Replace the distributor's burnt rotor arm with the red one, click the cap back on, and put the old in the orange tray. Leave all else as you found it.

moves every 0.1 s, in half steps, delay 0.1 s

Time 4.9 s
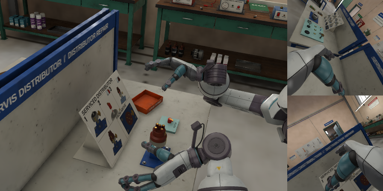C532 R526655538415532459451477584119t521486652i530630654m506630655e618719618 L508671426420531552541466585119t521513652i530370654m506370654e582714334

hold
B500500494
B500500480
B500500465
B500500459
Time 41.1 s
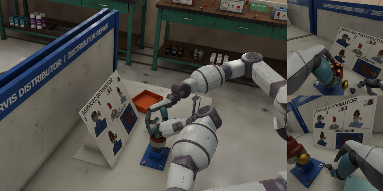C532 R534744561495574433400501508016t521533653i523584654m509554592e665681641 L534714521468574559588500548036t522483653i523408655m509444579e539691396

R498520478t500500501i500501500m500500501 Li500499500
R498514486t500502501i500499501m500500501 L502502500t500504500i500495500m500500501
R498510492t500502501 Lt500506500i499490500m500501506
Rt500505500i500497501 L500492500t500507500i499489500m500502509
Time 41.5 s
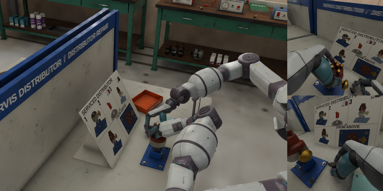C532 R533748556496574433400501507015t521534653i523584654m508554593e661682641 L534714521468574559588500548039t522484653i523406655m509444579e539691396

Rt499506500i500495500 L498480498t500507500i499490500m500502509e500484502
Rt498506500i500494500 L498460494i499494500m500500507e498470494
Rt499506500i501493500 L498442484t499502500m500499505e500464486
Rt498504499i500498499 L501430464e506460468
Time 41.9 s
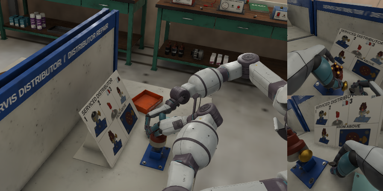C532 R533749556496574433400501507007t523539654i523579655m508554593e661682641 L534709520468574559588500548052t522492654i522393655m509446590e539688396

Rt499506498i501495498m500500499 L501430444e513462446
Rt499510496i501491497m500500496 L501436426m500500501e521468426
Rt499513496i502487497 L501444416e527476412
Rm500500496 L501448416e533474412
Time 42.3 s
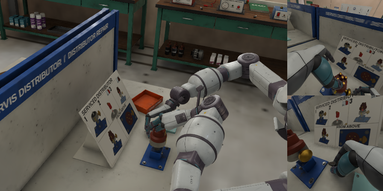C532 R533749556496574433400501507005t523540653i524577655m508554591e661682641 L534695509468574559588500548053t521493653i522392655m509445592e541680385

Rm500500496 L501456424e535476421
Rt500512497i502488496m500500496 L501468444
Rm500500496 L501482466
Rt500510497i501490497m500500496 L498492486
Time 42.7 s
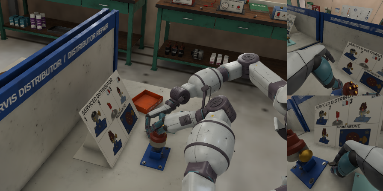C532 R533749556496574433400501507004t522541653i524576655m508555586e661682641 L535685492468574559588500548053t521493653i522392655m509446593e548675368

Rt500511497i501489497m500500496
Ri502488497m500500496
hold
Ri502488496m500501498
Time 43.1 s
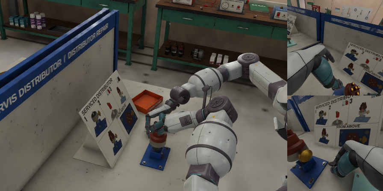C532 R533749556496574433400501507004t523541653i523577655m508555581e661682641 L535684491468574559588500548053t521493653i522392655m509446593e549675366

R500496500
R500488500
R500476502502502502500t501510497i501490497
R500464506502504502500t502506498i501494498
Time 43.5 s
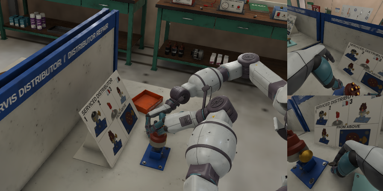C532 R533748556496574433400501507005t522541653i524576655m508556579e661682641 L535684491468574559588500548053t521493653i522392655m509446593e549675366

R498456518500512500500t502505499i501495499m500500501
R494452534500520500500
R489456556500526500500m500500502e530478504
R485464576500530500500t501507498i501493498
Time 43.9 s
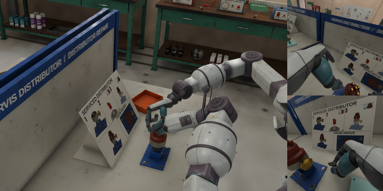C532 R532739560489575434401500516006t523540653i524577655m508556580e665679641 L535684491468574559588500548053t521493653i522392655m509446593e549675366

R483474588500534500500t501508498i501492498m501500500
R481482592500536500500t501509497i501490497m500500499
R479486592500536500500t501510497i501489497m500500498
R479490594500536500500t501511497i501488497e520496502
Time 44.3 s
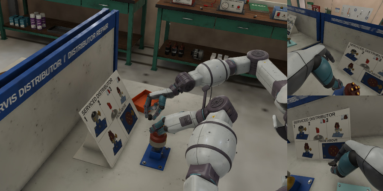C532 R528733579474574439408500540005t523541653i524577655m509556580e672677642 L535684491468574559588500548053t521493653i522392655m509446593e549675366

R479490594500536500500
R479488592502536500500i502488496
R479492592502536500500
R479492592502536500500t502512497
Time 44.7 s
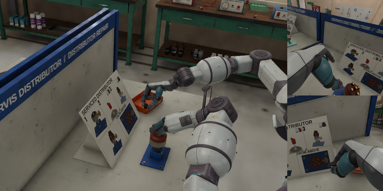C532 R522730599459574448422501563005t522541653i524576655m509556579e676677643 L535684491468574559588500548053t521493653i522392655m509446593e549675366

R479498590502536500500e494498500
R479504586502534500500e490498500
R481514572500530500500e482504498
R485524554500526500500e482508498
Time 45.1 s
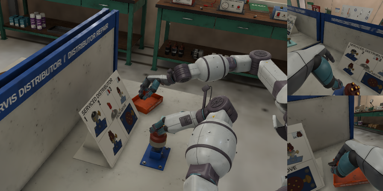C532 R517729620446574460441501581005t523541653i524576655m509556579e675677643 L535684491468574559588500548053t521493653i522392655m509446593e549676366

R492524532502520500500e488506500
R498522514502512500500e492508500
R498510504t502510497i501490497
R498502502t502506499i501494499
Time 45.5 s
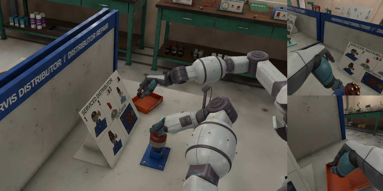C532 R515734628441574468453501588005t523541653i524576655m509556579e672679642 L535684491468574559588500548053t521493653i522392655m509446593e549676366

Rt501505499i500495499m500500501
hold
Rm500500502
hold
hold
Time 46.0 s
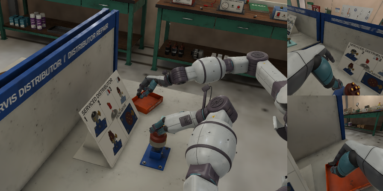C532 R515734629441574469454500589006t523541653i523577655m509555580e672679642 L535684491468574559588500548053t521493653i522392655m509446593e549675366

R502510498
R504522496
R504536496
R504544496
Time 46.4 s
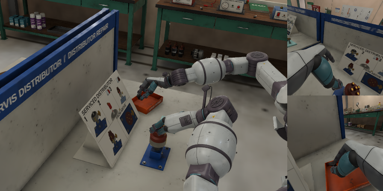C532 R516738628441575469454500589006t523541653i523577655m509555581e672680642 L535684491468574559588500548053t521493653i522392655m509446593e549675366

R502544498
R500534500
R500524500
R500516500t501504499i501496499m500500501
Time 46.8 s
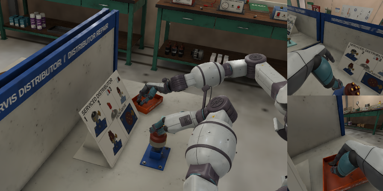C532 R516746628441575469454500589006t523541653i523577655m509555581e671683642 L535684491468574559588500548053t521493653i522392655m509446593e549675366

R500508500t500501500i500498500m500500501e498494500
Rt500499500i500501500m500500499
Rm500500499
Rt500499500i500501500
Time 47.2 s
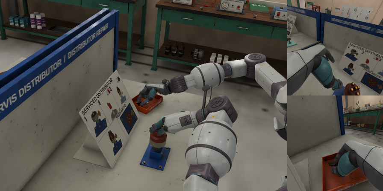C532 R516748628441574469454500589008t523539654i523578655m509555581e670682642 L535684491468574559588500548053t521493653i522392655m509446593e549675366

Rt500499500i500501500
Rt500497500i499503500
Rt500494500i499506500m500500502
Rt499495500i499504500m500501505
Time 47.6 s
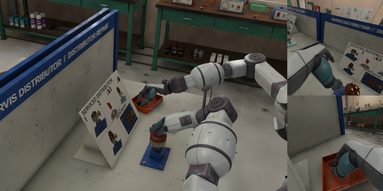C532 R516748628441575469454500589011t523537654i523581655m509555581e670682642 L535684491468574559588500548053t521493653i522392655m509446593e549675366

Rm500499508
Rm500500505
Rm500500503
Rm500500503
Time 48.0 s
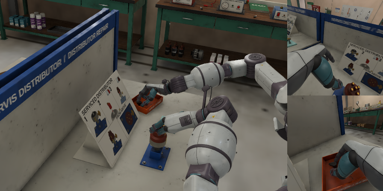C532 R516748628441575469454500589016t522533654i523584655m509555588e670682642 L535684491468574559588500548053t521493653i522392655m509446593e549675366

Rm500500503
hold
Rm500500502
hold
Rm500499502
hold
Rt499500500
R502492500t499498499i500501499
R506480502
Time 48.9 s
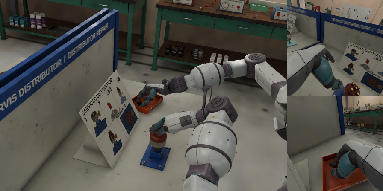C532 R516748628441575469454501589016t522533654i523584655m509554593e670682642 L535684491468574559588500548053t521493653i522392655m509446593e549675366

R512456506t500498500
R518434510
R524416512
R528406514
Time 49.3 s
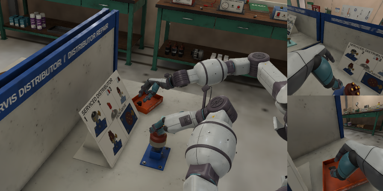C532 R519736629441574469454500589019t521531653i523585654m509554593e675680643 L535684491468574559588500548053t521493653i522392655m509446593e549675366

R530408516e542476503
R528414514
R522436512
R514462508
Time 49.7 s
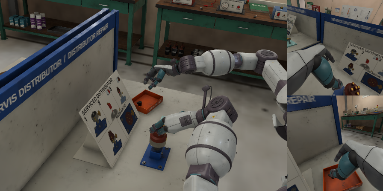C532 R525717633441574469454500589019t521531653i523585654m509554593e683676643 L535684491468574559588500548053t521493653i522392655m509446593e549675366

R506482504
hold
hold
hold
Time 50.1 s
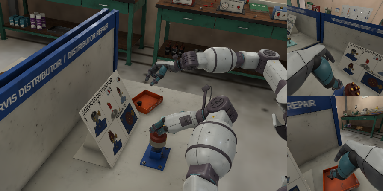C532 R526713633441574469454501589019t521531653i523585654m509554593e685676643 L535684491468574559588500548053t521493653i522392655m509446593e549675366

hold
hold
hold
hold
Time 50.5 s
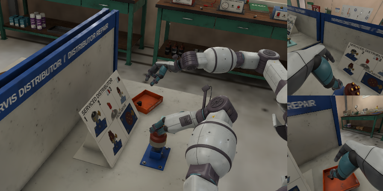C532 R526713633441574469454501589019t521531653i523585654m509554593e685676643 L535684491468574559588500548053t521493653i522392655m509446593e549675366

hold
hold
hold
hold
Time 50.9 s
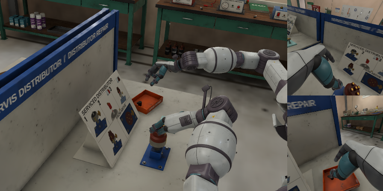C532 R526713633441574469454500589019t521531653i523585654m509554593e685676643 L535684491468574559588500548053t521493653i522392655m509446593e549675366

done
